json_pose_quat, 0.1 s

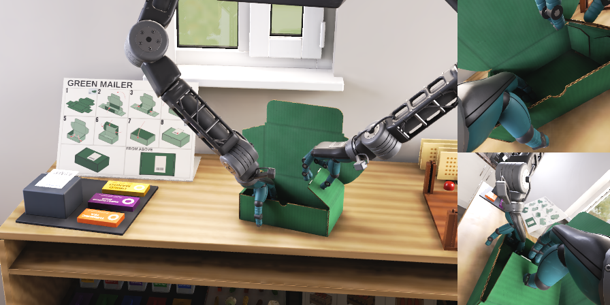R -43 -112 130, 21 30 -93, 22 91 34, 31, tips 16 24 124, 23 70 126, 6 70 125, -10 40 66. L -67 14 19, -4 -11 -99, -100 8 3, 73, tips 14 -2 124, 24 -91 126, 6 -90 125, -10 -40 66. Base. Camera -1631 -410 867, 88 30 -38, 32 -95 1
{"right": {"position": [-0.043, -0.112, 0.130], "rotation": [0.084, 0.128, 0.975, 0.163], "gripper": 0.031, "thumb": [0.016, 0.024, 0.124], "index": [0.023, 0.070, 0.126], "middle": [0.006, 0.070, 0.125], "ring": [-0.010, 0.040, 0.066]}, "left": {"position": [-0.067, 0.014, 0.019], "rotation": [0.054, 0.679, -0.731, 0.027], "gripper": 0.073, "thumb": [0.014, -0.002, 0.124], "index": [0.024, -0.091, 0.126], "middle": [0.006, -0.090, 0.125], "ring": [-0.010, -0.040, 0.066]}, "base": [0.000, 0.000, 0.000]}

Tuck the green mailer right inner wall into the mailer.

{"right": {"position": [-0.040, -0.093, 0.118], "gripper": 0.029, "thumb": [0.016, 0.026, 0.124], "index": [0.023, 0.071, 0.125], "middle": [0.006, 0.070, 0.126]}, "left": {"position": [-0.067, 0.015, 0.007], "rotation": [0.072, 0.676, -0.733, 0.014], "gripper": 0.079, "middle": [0.008, -0.102, 0.128]}}
